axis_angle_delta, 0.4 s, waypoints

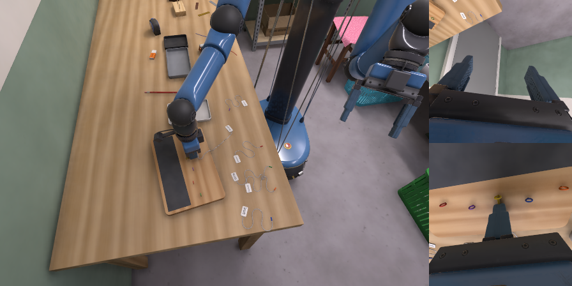R 667 -155 33, 0 7 -100, -67 -74 -5, 0. L 533 257 323, 66 5 -75, 0 100 6, 94. Camera 976 100 739, -47 -25 -85, -48 88 0

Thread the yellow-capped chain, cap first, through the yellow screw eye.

right position: 0.7 -0.7 0.0; rotation: -0.50 -0.82 -0.26 0.1; gripper: 0.0
left position: 0.0 0.0 0.0
